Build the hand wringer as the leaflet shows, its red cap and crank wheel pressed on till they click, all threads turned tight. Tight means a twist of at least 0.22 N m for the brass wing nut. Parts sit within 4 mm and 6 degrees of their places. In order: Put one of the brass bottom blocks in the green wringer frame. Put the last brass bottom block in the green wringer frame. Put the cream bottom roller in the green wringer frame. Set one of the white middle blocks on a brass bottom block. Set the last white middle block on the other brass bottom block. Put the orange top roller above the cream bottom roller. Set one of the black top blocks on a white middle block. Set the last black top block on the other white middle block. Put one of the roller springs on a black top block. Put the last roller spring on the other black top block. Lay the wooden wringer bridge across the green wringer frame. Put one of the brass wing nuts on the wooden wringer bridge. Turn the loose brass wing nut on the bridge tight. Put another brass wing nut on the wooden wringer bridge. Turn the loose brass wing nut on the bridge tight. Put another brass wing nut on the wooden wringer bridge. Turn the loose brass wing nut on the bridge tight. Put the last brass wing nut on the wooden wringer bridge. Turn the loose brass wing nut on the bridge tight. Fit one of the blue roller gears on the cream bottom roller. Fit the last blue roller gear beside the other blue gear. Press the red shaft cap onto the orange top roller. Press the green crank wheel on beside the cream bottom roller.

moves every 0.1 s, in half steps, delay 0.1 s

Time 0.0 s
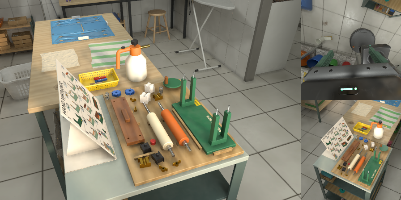C535 R447605253500600500576500565110e535522245

hold
R501494502
R501480502e500482500
R500466500e500464500
R500462500e497456499
R501470502e498466501
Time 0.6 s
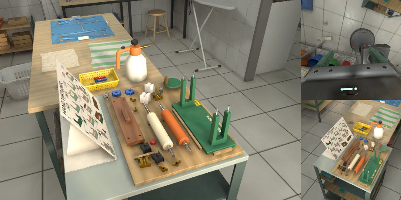C535 R447600253500600500576500565110e536518245

R501484502e500482500
hold
hold
hold
B500497500
B501492500
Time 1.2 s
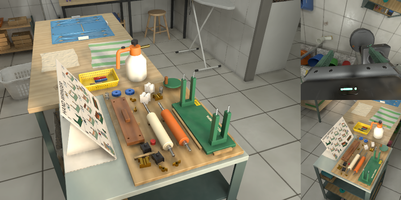C535 R447597253500600500576500565110e535514245

B502486500
B503480500
B503474500
B504468500
B505462500
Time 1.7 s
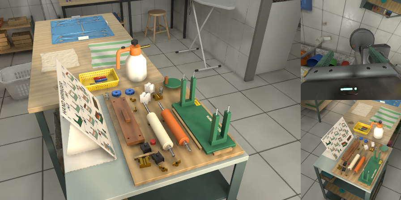C535 R452597259500600500576500565110e541514251

B505457501
B506452501
B506448500
R501500502 B507444500
B508441500
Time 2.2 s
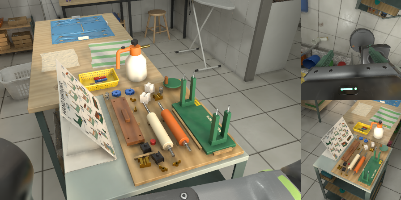C535 R469597277500600500576500565110e558514269

B508437501
B508434501
B508431500
B509430500
B509429501
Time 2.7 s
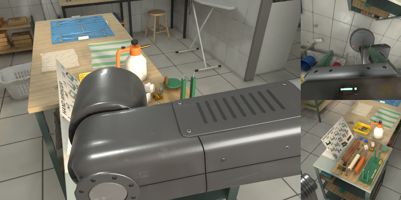C535 R492597303500600500576500566110e581514295

B509428501
B509427500
B509427500
B509428500
B509429501
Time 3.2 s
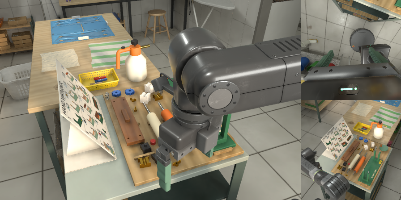C535 R516597329500600500575500566110e608514325

B509431501
B509433500
B508436500
B507439501
B507443501
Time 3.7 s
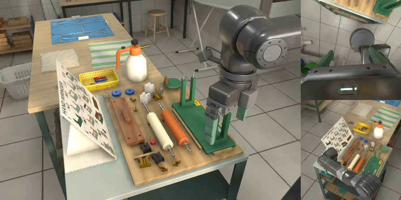C535 R544597361500600500575500566110e632514353

B507447500
B506452500
B505456500
B505461500
B505466500
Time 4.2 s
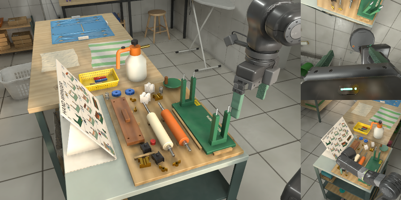C535 R561597380500600500575500566110e651514374

B504472500
B502478500
B502485500
B501491500
B501496501
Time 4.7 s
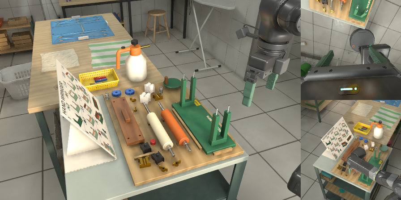C535 R573597392500600500575500566110e661514385

B501496504
B504492509
B507485516
B510479523
B513473529
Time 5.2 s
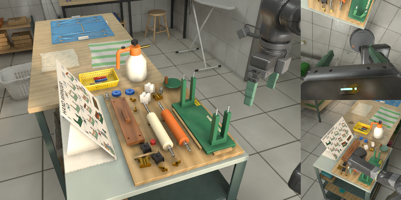C535 R573597393500600500574500567110e663514389

B516468535
B519463540
B521458546
B524454551
B526450556
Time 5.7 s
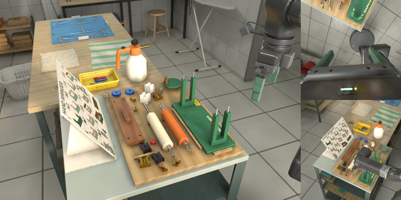C535 R579597400500600500563500577110e668514407

B528446559
B530443563
B531441566
B533439568
B534438570
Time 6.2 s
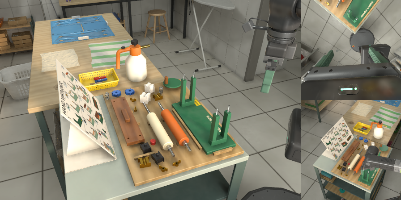C535 R586597411500600500544500590110e670514439

B534437571
B534436572
B534436572
B534437571
B534438569
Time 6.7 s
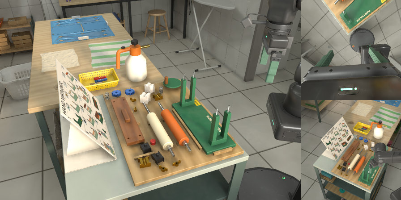C535 R589597425500600500521500598110e663514476

B532440567
B531442564
B529445561
B527449558
B525452554
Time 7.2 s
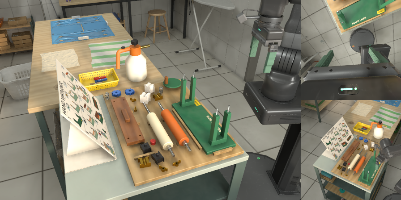C535 R589597441500600500493500600110e649514507

B522456548
B520461543
B517466538
B514471532
B511476525
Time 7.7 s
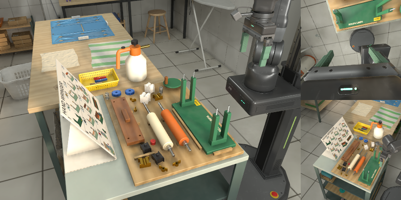C535 R587597451500600500476500597110e634514527

B509482519
B506489513
B503495506
hold
hold
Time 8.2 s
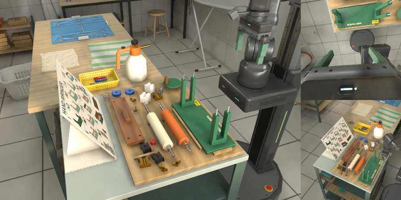C535 R585597455500600500470500595110e627514533

hold
hold
R477500516501500497492
R454500532503498494478
R431500548503498489500
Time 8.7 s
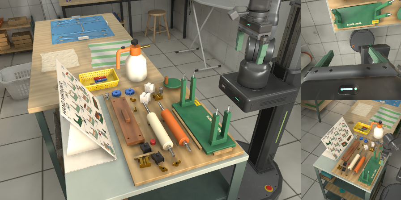C535 R584597456501600500470500595110e627514533

R415498557505498488479
R408500561506498487500
R408500561506496487487
R408500561506496487500
R408504561506496487489
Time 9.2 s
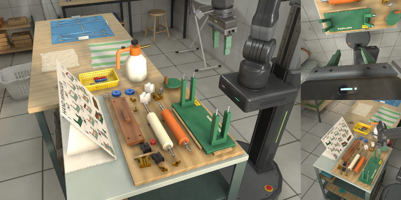C535 R562597470513599504467500594061e623514524

R410516560506496487500
R414530559506498487496
R423550554508498486500
R431566548507496484500
R441580542506496487500
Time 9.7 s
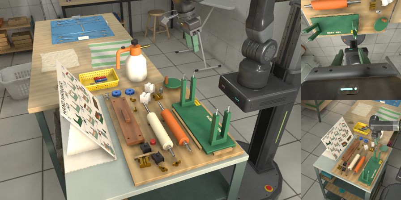C535 R540602485524597509465500594046e605516513

R448588538506496487500
R451590536506496487500
R451590536507496489500
R453590534507498489500
R453588534505498488500
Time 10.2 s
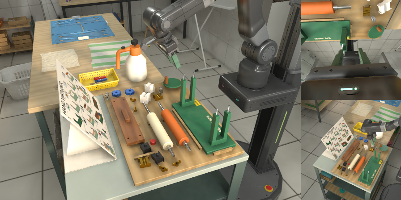C535 R523627497538591516461500592046e579526505

R453590534505496488500
R454590536507496489500
R453588534507498489500
R455588533506498490500
R462584529504496491500
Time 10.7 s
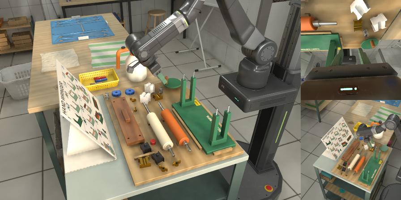C535 R510652506549585522459500591046e554545501

R469578523505498493500
R484562512
R496544505
R503522501
R503506501500498500500
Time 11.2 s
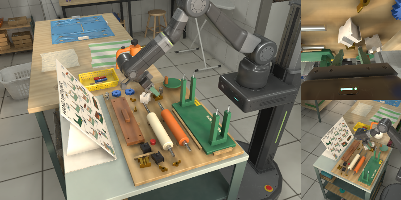C535 R503670511554581525458500591046e540560500

hold
R502498499
hold
hold
R503498501
hold
R503498501
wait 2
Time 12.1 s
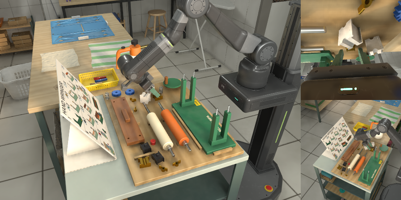C535 R503672511553581525457500590046e540561500

R504506500
R504514500498502501500
R503520498
R503520501
R503520501
R501516502
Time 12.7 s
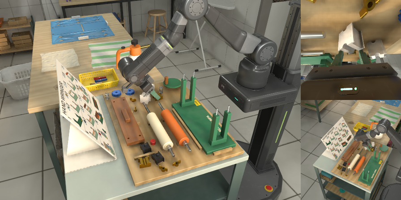C535 R504675511553581524458500591046e538563500

R500510500
hold
hold
R503498501500500500460
R503498501500500500460
R503498501500500500460
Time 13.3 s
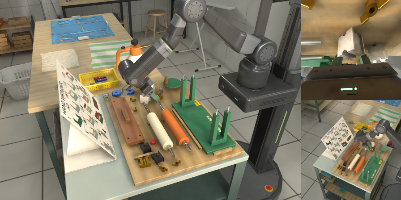C535 R504678511553581524458500591046e537565500

R503498501500500500460
R502498499500500500490
R502498499500500500490
R503494501500500500490
R503474501
R504448500
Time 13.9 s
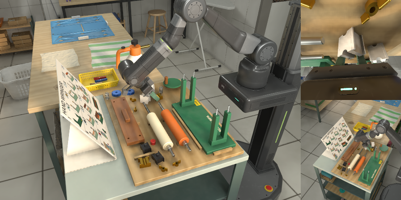C535 R504678511553581524458500591031e537564500

R513422495
R522406487500502500500
R529398483500504500500
R532396484500504500500
R534396483500504500500
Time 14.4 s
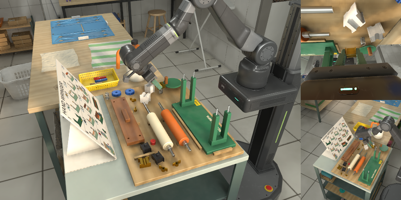C535 R508658509553581523459500591031e548551501

R534396483502506499500
R536396482501506497500
R536400479499504498500
R548418474500504500500
R561442469500506500500
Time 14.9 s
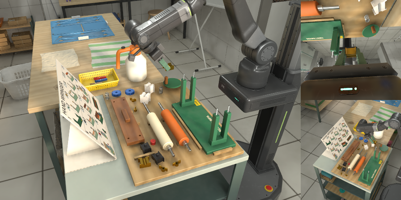C535 R517630503554581521463500593031e564535503

R576482460
R582518454501504497500
R568540462
R546550475500502500500
R523548489498502501500
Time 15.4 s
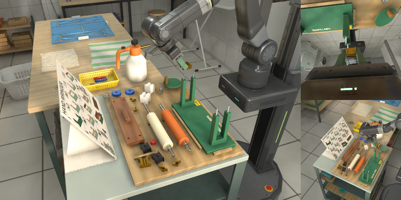C535 R535627493555581520467500594031e577528501

R508540498
R501522502
R501506502
hold
hold
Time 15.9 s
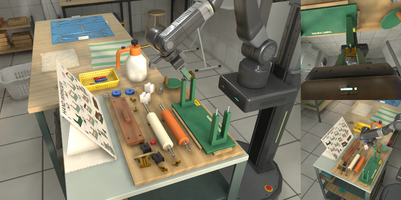C535 R538636491555581519468500595031e575530499

R501506502502500499500
R501518502
R501532502
R503542501
R503560501
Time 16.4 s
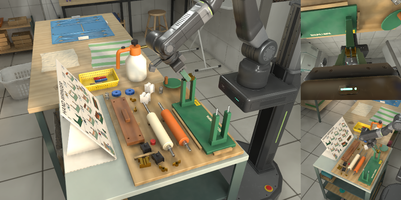C535 R538640491556581519468500595032e572532498

R503572501
R501578502
R501576502
R501564502
R503548501
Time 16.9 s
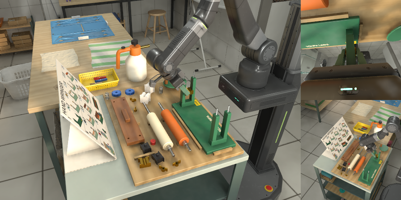C535 R538660491556581519468500595031e562540493

R503532501
R501520502
R501508502
hold
hold
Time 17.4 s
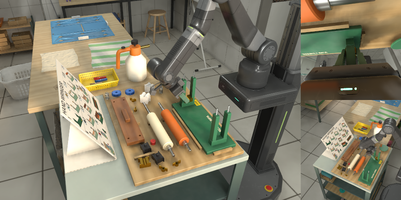C535 R538668491556581519468500595031e558545490

R503500501500500500510
hold
hold
hold
R495490499
R480470493
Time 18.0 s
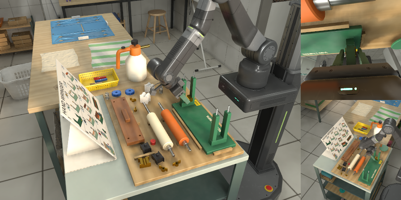C535 R538668491556581519468500595041e558545490

R469452490
R462442487
R459446473499500503500
R455460450498502508500
R457482426495502515500
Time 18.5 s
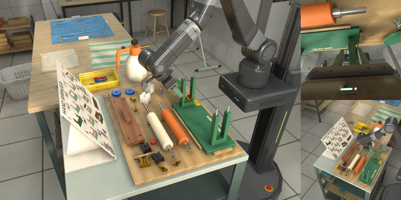C535 R528656486554582519468500595041e560543492

R461504409494502517500
R462514399493504520497
R461518398493504523500
R461518398491504524500
R461516398491504524500
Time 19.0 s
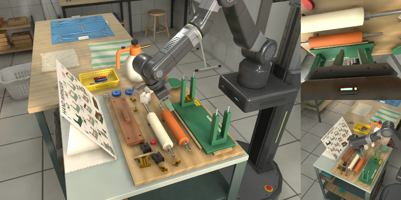C535 R516658460539591513471499596041e561547482

R461516398493504523500
R461516398493504523500
R461516398493504523500
R459516399493504523500
R459516399493504523500
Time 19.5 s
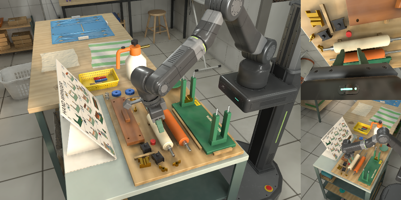C535 R505662432520598506474499597038e562555470

R460516400493504523497
R464520407493504523500
R468526421493504520500
R479534448495502512500
R490538478
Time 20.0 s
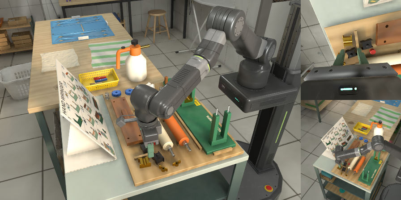C535 R495668407501600501478499598036e562568457

R498530497
R500514504
hold
R502498503
hold
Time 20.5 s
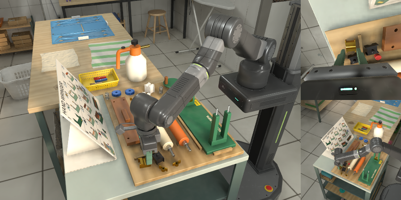C535 R494674406501600500478500598035e560573455

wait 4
R500498504
hold
R500496504
hold
hold
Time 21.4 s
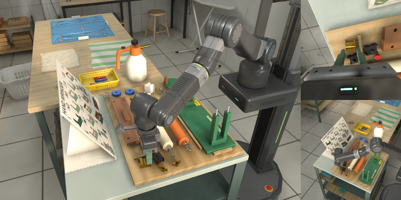C535 R494674406501600500478500598035e560572455

R501512502499500503500
R503524501
R504528502
R501522502
R502514503
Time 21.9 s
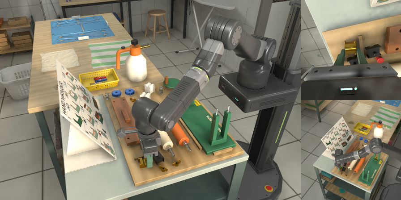C535 R494679406499600500478500597035e560574454

hold
R501498502
R501496502498500501465
hold
hold
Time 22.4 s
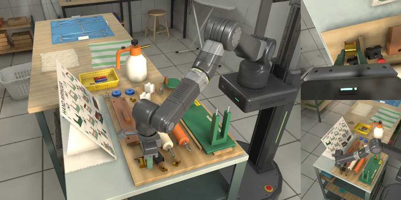C535 R494680406499600500478500598035e560575454

hold
R501494502
R501476502
R501450502
R502422503500500500500
R507404508
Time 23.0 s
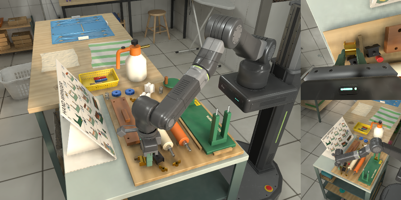C535 R494675406499600500478500598031e561572455

R521402516500498500500
R538412529500496500500
R559434545500496500500
R575460556500496500500
R583482563500496500500
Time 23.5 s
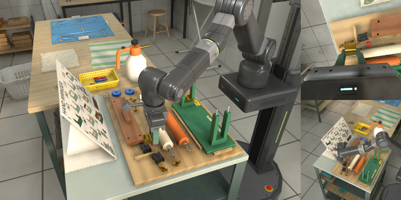C535 R502653412499600499476500597031e569554463

R584492564502496499500
R585496566
R584498564500498500500
R584498564500498500500
R586498563500496500500
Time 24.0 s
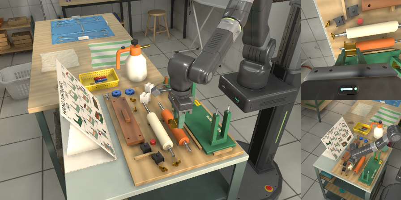C535 R525651428499600500473500596031e584536475

R586502563
R583510563502496499500
R572532555
R556558544499496498500
R531576526
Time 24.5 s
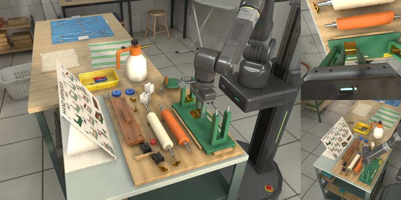C535 R547654444499600500470499595031e595527484

R512580509500498500500
R501566502
R501546502
R502530503
R502520503
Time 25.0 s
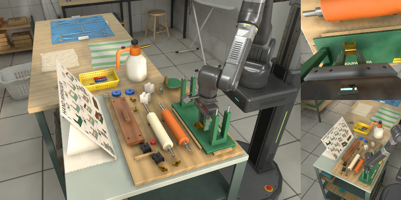C535 R551673447499600500468500595031e589534474

R499510503
hold
hold
R501500502500500500513
hold
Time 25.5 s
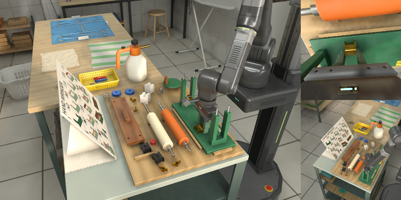C535 R551676447499600500468500595031e588536472

hold
hold
R499500503502500496500
R498498501505500488500
R497498499507498477500
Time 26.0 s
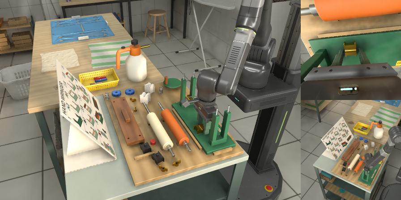C535 R551676447501600501468500595044e588536472

R495498499510498469500
R493498500512500465500
R493498500512500465500
R493498500512500465500
R493498500514500464500
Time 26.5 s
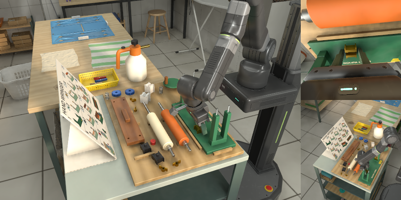C535 R549675446531594511467500594044e578543469

R493498500514500464500
R493498500512500465500
R496498500510500473500
R497498502508500482500
R499498503505500488500
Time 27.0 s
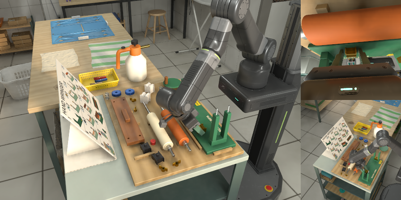C535 R547675446556580520467500594044e565556465

hold
hold
R503498501
R503498501499502503500
hold
